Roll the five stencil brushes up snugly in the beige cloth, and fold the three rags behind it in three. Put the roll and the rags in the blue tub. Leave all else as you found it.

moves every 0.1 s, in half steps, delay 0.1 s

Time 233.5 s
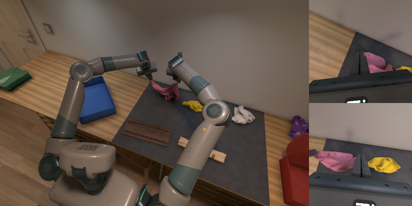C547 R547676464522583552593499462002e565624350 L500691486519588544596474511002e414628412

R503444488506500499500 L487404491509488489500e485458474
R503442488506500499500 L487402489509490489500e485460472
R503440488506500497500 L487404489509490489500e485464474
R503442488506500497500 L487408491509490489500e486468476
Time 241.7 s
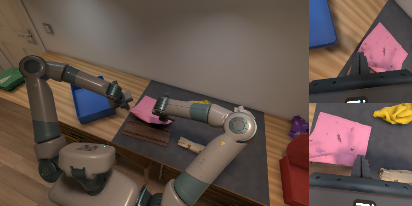C547 R525707405516591538592500462002e579618330 L465705425516591538590471533002e375612398

L498498498
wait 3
R502498504502502498500 L507498513500502500500
R505498511502506498500 L513500528500506500500
R508498519504508498500 L519500544500508500500
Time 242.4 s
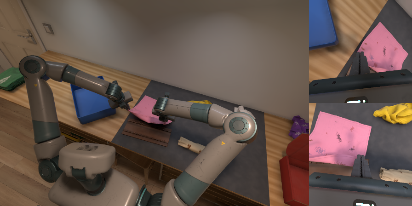C547 R525707405516591538592500462002e579618330 L465705425516591537590471532002e375612398

R509498525504508498500 L524500557500508500500
R511498527504508498500 L528498561502508500500
R511498527504508498500 L530500562502508500500e524522523
R513506528504508498500 L528508555500508502500e527522525
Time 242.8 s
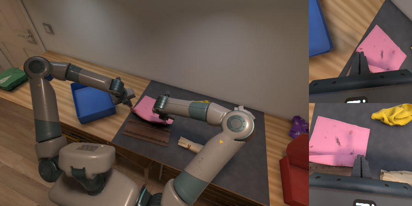C547 R527707408518590539591500458002e577619332 L468706433518592536591471529002e376616401

R513514528504506498500 L525520549496506502500e529526527
R515526528504506496500 L523532545496506504500
R515536528504506496500 L522540541494506503500
R515540528504506498500 L520544538494506503500
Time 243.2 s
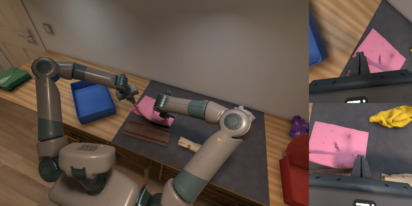C547 R529709413521590540589500454002e576620335 L473708442518592534593473526002e381619405

R515542526504506498500e495522528 L518546534494506503500
R514542524504506498500 L517546530494506503500
R510542517 L515546526494506503500
R508542515502504500500 L514544522494504503500
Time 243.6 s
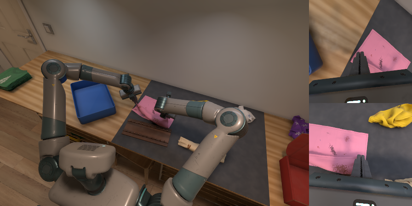C547 R531716418523589540587500451002e576623340 L476716448517594530594476523002e385626410

R508542515500504500500 L512544519494504503500
R509538513500504500500 L510540515494504503500
R507530511500504500500 L509534513496504504500
R504520504 L505522507
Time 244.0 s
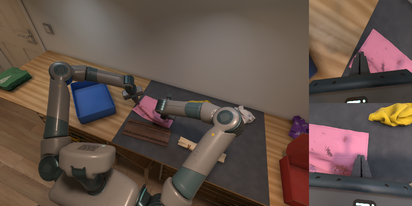C547 R533723421524588540586500449002e575627343 L478723452516595525595479522002e389631414

L502510502
hold
L498500498500500500500
hold
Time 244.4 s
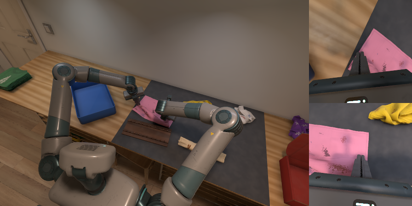C547 R533726422524588540586500448002e575629345 L479726453515596524596480521002e391633416

hold
L500498500
Le508500501
R502494500 L502492504500502502500
R506490503 L503488508500506502500
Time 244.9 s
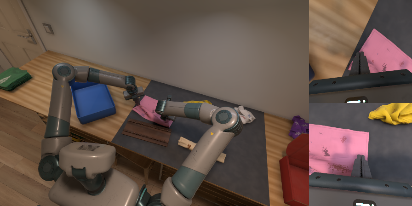C547 R533726422524588540586500448002e575629345 L478727453515596524596480521002e391634416

R510486505 L505486513502508502500
R511486505 L505486513502510502500
R511494507 L504494515502510502500
R509500509 L507502513502510502500
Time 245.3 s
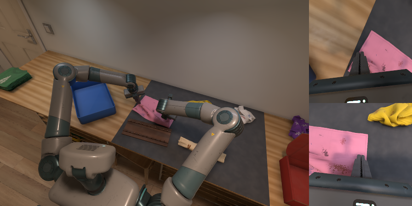C547 R535724423524588540586500448002e576629344 L479725455515596524597481517002e391633416

R507508509 L507508511502510502500
R505510507 L507510509502512502500
R504506504 L503506506502508502500
hold
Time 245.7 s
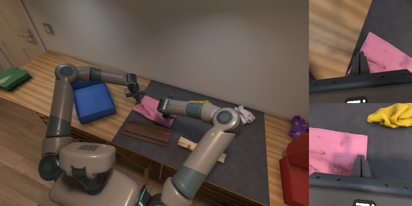C547 R536726424524588540585500448002e576630344 L480726458515596523598482511002e393635417

hold
R500498498
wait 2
R500500496500500500508 L498502498500500500508
R501502494500500500515 L496502498500500500515
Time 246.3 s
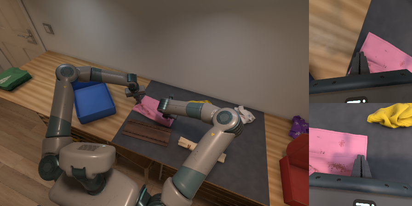C547 R536726425524588540586500448002e577630345 L480726458515596523598483510002e393636417

R503502492 L492502499
R505500492500500500507 L492500499500500500507
R505498492 L492498499
R505494492500502500500 L494494497
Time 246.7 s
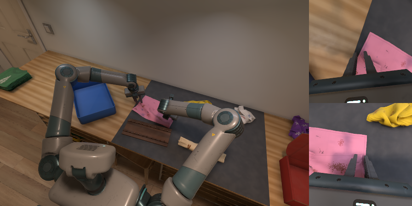C547 R537727424524588540586500448024e577631344 L480727458515596523598483510024e392636417

R504486496500504502500 L496486500500506502500
R502474498497508506500e497490494 L498474500500510504500
R502462500497510508500e497486492 L500462502500514504500e507490495
R500456502497510508500e497484492 L502456500499516506503
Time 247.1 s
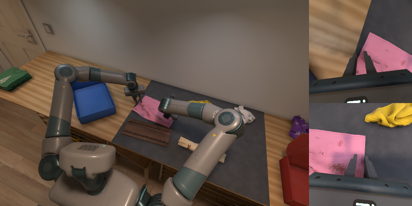C547 R538724423524589539584501446024e578630343 L479725458514596523598484506024e392636417

R500454502497510510500e499488492 L502456500499516506500
R500460502495510510500 L502460500499514506500
R500474500 L500472500500510504500
L500484500500506502500
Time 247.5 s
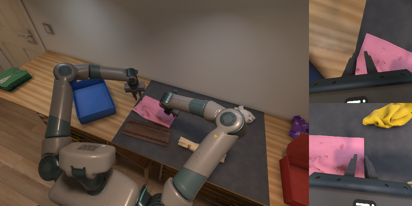C547 R538718424521591535581504441024e577627341 L479718459513597521599487498027e392633416

hold
hold
R500496498
hold
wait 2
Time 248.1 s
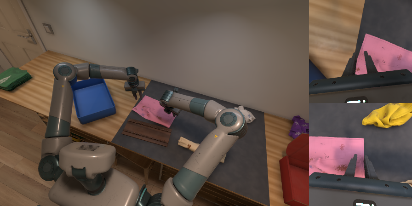C547 R538717424521592534580504440024e577627341 L479717459513597521599488496027e393633415

R500500500500512502500 L502500500500516502500
R502500502499522506503 L504500502502530504500
R504502504497530508500 L506500505501542506500
R505502507497534510500 L508500505501548506500
R505502509497534510500 L510502505499550506500
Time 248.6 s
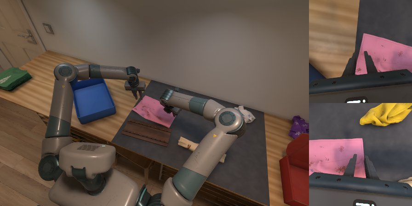C547 R538717425522592532574506433027e576627342 L480717459514597519598489484027e393635416

R505502509499534512500 L511502505499550506500
R507502511499534510500 L511502507501548506500e519524512
R507502511497534510500 L513502507501548508500e523522511
R507502513497534510500 L513500509501550508500e527520509
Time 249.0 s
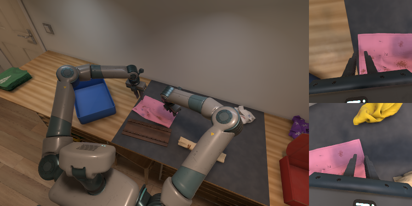C547 R539717426522594526560508420027e575628345 L482718461515598515590493457027e393639418

R509502513497534510500 L515502510501550508500
R508504515497534510500 L515502510501550506500
R508504517497534510503 L515502512501548506503
R506504517499534512500e485514523 L515502512501548506500
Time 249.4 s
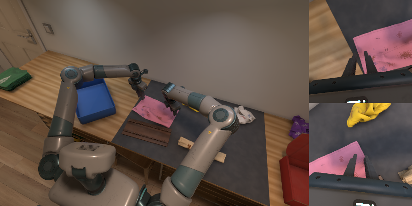C547 R541718429521596520543509410027e573630348 L484719462514598511575497434027e397642420

R508502517499534510500 L515504512501548506500
R508504517499534510500 L515504512501550508500
R508504517497534510500 L517504512501550506500
R508504517497534510500 L515504512501550508500e544522507
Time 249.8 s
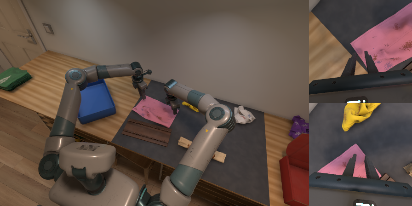C547 R542719432519597515524510404030e571631350 L486719465513599508554499416030e401646421

R508504519497534510500 L517504514501548506500e544520505
R508504517499534510500 L515504512501548506500
R506506517499534510500 L515504512501548506503
R506504517499534510500 L513504511501550508500
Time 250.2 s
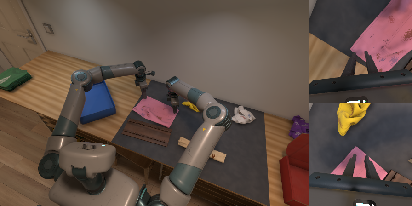C547 R543720435516598510505509401030e569634354 L489720467511599505529501404030e407649422

R506504517497534512500 L513504511501550508500
R506504515497534512500 L513504511501550508500
R504506515497534510503 L513504509501548506500
R504504515497534510500 L511506509501548506500e547518497
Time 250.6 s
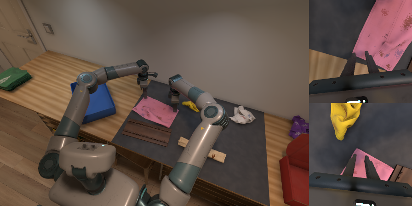C547 R544721438511599505485507401030e568637356 L491721470508600502502502400033e414652423

R503504512499534510500 L509504509501548506500
R503506510499534510500 L507504509501550506500
R503506508499534510500 L507506507501550508500
R501506508497534510500 L506506505501550508500
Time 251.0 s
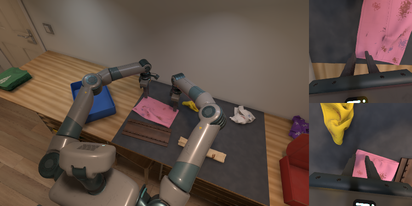C547 R545722441506600502466504406033e567640359 L493722471505600501474502403033e420654422

R499506508497532510500 L506508505501546506500
R500510504497524508500 L502510502500534504500
R498516502 L500514500
R500520498 L500520498
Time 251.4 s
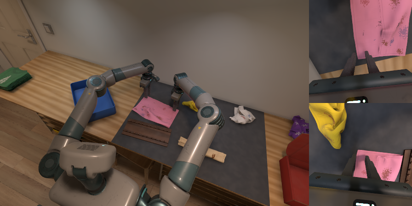C547 R545724442501600500450500414033e567643360 L494724473501600500451500413033e424657422

R500522498e495512508 L498522498
R500524498 L498524498
R498522498 L498522498
hold
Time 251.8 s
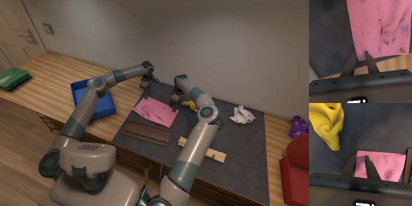C547 R545727442500600500448500415033e567644361 L494727473500600500448500415033e425659422

R498506498
hold
hold
R496502496500500500495 L498504496500500500495
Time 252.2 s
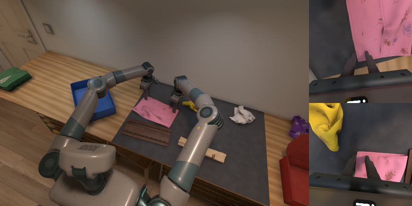C547 R545729442500600500448500415033e567645361 L494729473500600500448500415033e425660422

R497502494500500500490 L497504494500500500490e504498498
R497502494 L495504491e500498500
R495504491502500500493 L495504491502500500493
R495502489 L493504489
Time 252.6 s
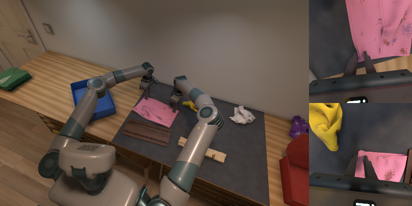C547 R545729442500600500448500415023e567644361 L494729472500600500448500415022e424659422

R495502491500500500494 L495504491500500500495
R495504489 L493504489
R495504491500500500495 L495504491498500500495
R493502489500500500495 L493504489500500500495
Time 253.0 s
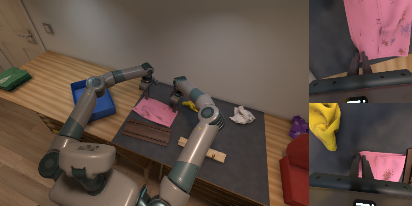C547 R544729441500600500448500415010e568644360 L493729471500600501448500415010e423658422

R493504489 L493504489
hold
hold
hold
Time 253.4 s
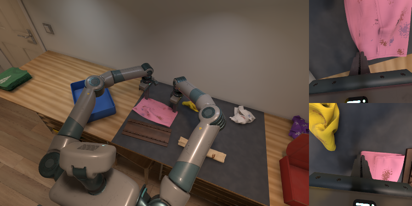C547 R544729440500600501448501415003e568643359 L493729470500600501448501415002e421658423

hold
hold
R497492492507500495500 L495492493507500495500
R497478488515500490500 L493480491515500490500
R496464483522500486500 L489466487522498486500
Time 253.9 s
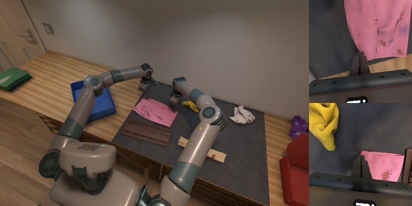C547 R544729440501600502448503415003e568642359 L493729470501600503447503415002e420657423

R494452481526500485500 L488454485524498483500
R492456479526500483500e512452461 L486454480526500483500
R488462477528500483500e516462462 L484460476526500483500
R485466474528500483500e514464463 L483466472526500483500
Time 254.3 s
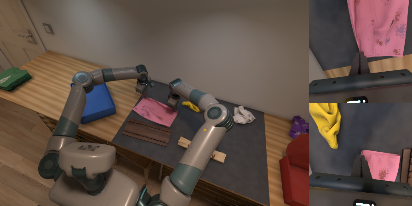C547 R543722437510598516449519416003e570633352 L491722468510598517449520416002e407651423

R481468470528498483500 L481468470528500483500
R477470467528498483500 L480470466528500483500e427470488
R478476465528500485500e501468472 L480476464528500483500e433474487
R478486465526500485500e506486481 L480486464526500483500e439484487
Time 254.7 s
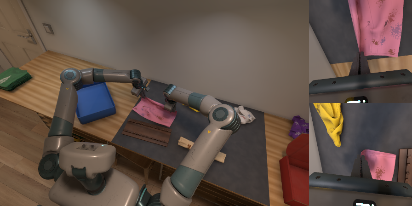C547 R540718432520593532452537421003e572626345 L488718463519593532452537421002e394646421

R480496466526500485500e505494489 L482496466524502483500e443494492
R479504468526500485500 L482506466524502484500
R479508468526500485500e500502504 L480510466524502484500
R480512466524500484500e503516512 L480512466524500484500
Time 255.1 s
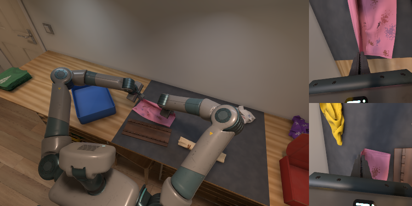C547 R537717427527585545456552427003e573623342 L485717458527585545456553428002e384643419

R480514466524500484500e500522518 L480514466524500484500
R481520468521500488500e491520523 L482520466520500486500
R481526470517500490500e487518527 L483526468517500490500
R483530472515500492500 L485530470513500491500
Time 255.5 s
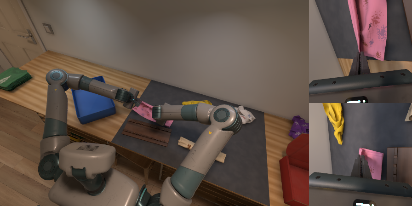C547 R534720422534576555460565435003e572625344 L482720453534576555460565435002e378646419

R484528476513500491500 L487530474513500491500
R490520483 L492520481
L495510489
hold
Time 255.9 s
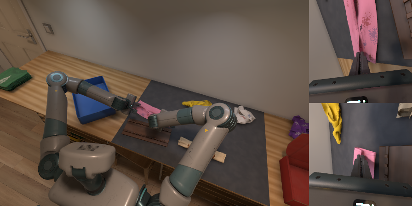C547 R531724419537571560463570439003e570627348 L480725449537571560463570439002e375651420

R500500496
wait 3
R498498496 L499498494
R497498492 L497498490
R493498489 L495498487
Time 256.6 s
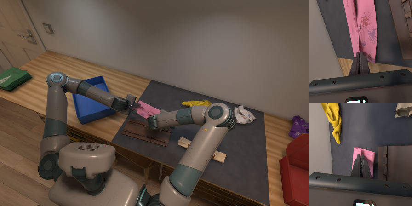C547 R531725418537571560463571439003e569628349 L479725449537571560463571440002e375651420

R493498489 L494498485
hold
R497500494
hold
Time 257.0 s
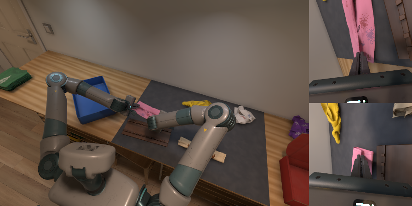C547 R530725417537571560463571439003e569628349 L479725447537571560463571440002e374651420

hold
hold
R500496498502500500506 L500496498500500500506
R500494498502500500511 L500494498500500500511
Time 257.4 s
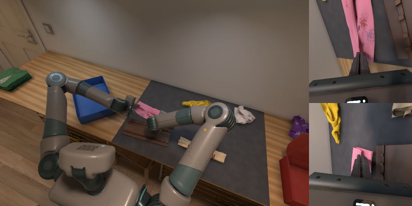C547 R530725417537571560463571439003e569628349 L479725447537571560463571440002e374651420

R500492498 L500492498
R498492496500500500500 L498492496
R495490489 L495490489
R490486483 L490486483
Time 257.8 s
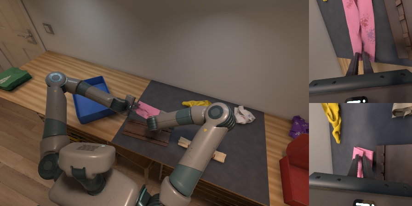C547 R530724417537571560463571440014e569627349 L478724447537571560463571439013e374651420

R486484476 L486484476
R487480474498500500504 L485480474500500500503
R490474479491500505500e500476480 L488474479493500505500
R494466485483500510500e510470465 L492466485485500510500
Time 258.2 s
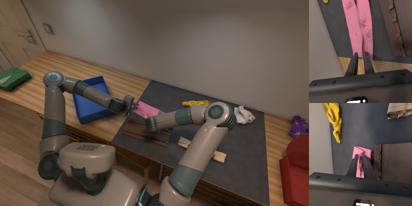C547 R528721413537571560463570439018e568625348 L476722444537571560463571439016e372650419

R495456489478500514500 L495454489478500514500
R495450491476500516500 L497450490474500515503e511440477
R495450491474500517500 L499450490474500517500
R495456493476500517503 L499456492474500515500
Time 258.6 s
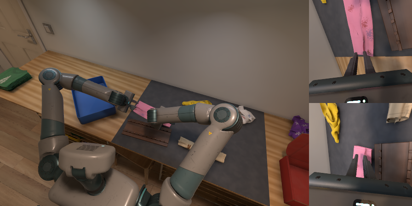C547 R527715412532580551459560432018e570620342 L475715442531580551459560432019e372642416

R497470494483500512500 L499470492481500512500
hold
hold
hold
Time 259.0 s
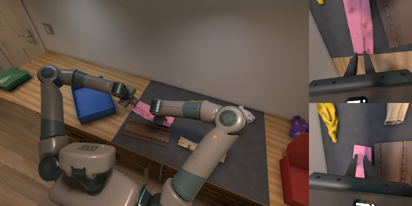C547 R527710411526586543455551426021e573618337 L475711441526586543455550426019e374636414

hold
L500498498
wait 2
B501496497
B503484490
B505468480
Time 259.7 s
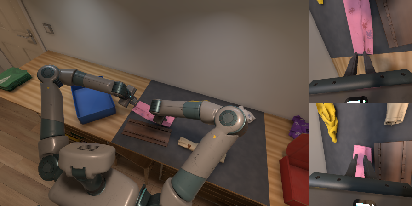C547 R527710411527586543455550426021e574618337 L476711441526587543455550426019e375636414

R511500495500500502500 B507455471
B508449467
B508450468
B506459473
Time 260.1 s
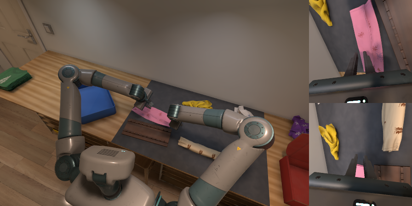C547 R556711400530587540449550430021e595619322 L507711435529587540449550430019e404636416

R488496501 L488496501500500498500 B504473481
B501489492
hold
L492500503
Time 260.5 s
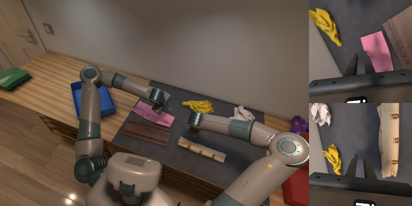C547 R575711390531587539445550433021e609618311 L528710428531587539445550433019e423636415

hold
hold
hold
hold
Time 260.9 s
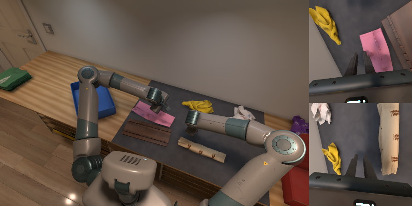C547 R573710391532587538445550433021e609618312 L526711429532587539445550433019e423636415

hold
hold
hold
R500498498
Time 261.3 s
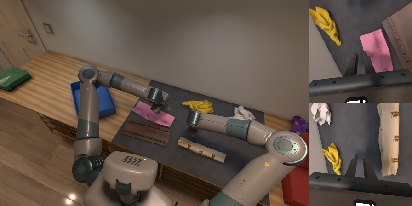C547 R574710391532587538445550433021e609618312 L527711428532586539445550433019e423636415

hold
hold
R511496511498496500500 L510498505496496504503
R525494527496494502504 L519498512491494505505
R541492547496492502500 L532498522487492507500
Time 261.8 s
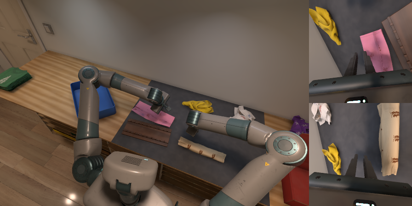C547 R574710392532587538445550433021e609619312 L527711429531587538445550433022e423636415

R554492558496492504505 L541500529487492509503
R563490569496490504500e519532512 L550498536485490508500
R570488578494490501503e514534518 L554498540485490508500
R577486585496490502500e509536525 L560496543485490508500
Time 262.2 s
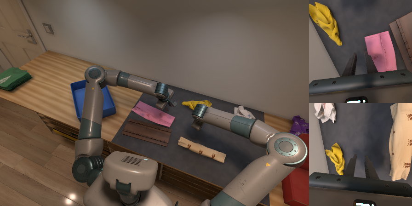C547 R581709401529588537448547429027e612623312 L533711433526591533447542427027e432637416

R581484591496490502500e506540533 L561496547487490509505
R582484593496490502500e504542539 L565496547487490509500
R582484593496490502505e497546548 L565496547487490509500
R581484591496490502500e492548551 L565496545487490509500
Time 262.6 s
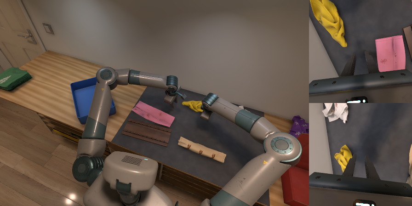C547 R594707415525590535451543424030e614628316 L543711441519595526449532420032e445638416

R577486587496490502500e486548557 L561496545487490509505
R572486582496490502500 L558496543487490507500
R564486573496490502505 L550498538487490507500
R556488562496490502500 L543498531487490507500
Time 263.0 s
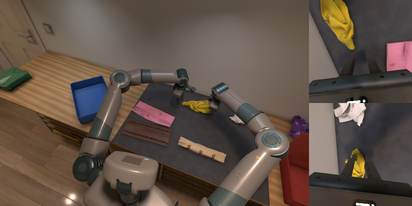C547 R607705430522592533455540420035e612635325 L553710449513597519452523415037e461642415

R543490551498490502500 L534498524489492509500
R529494531498494500500 L521496512491494505500
L510498505496496504503
L502496500
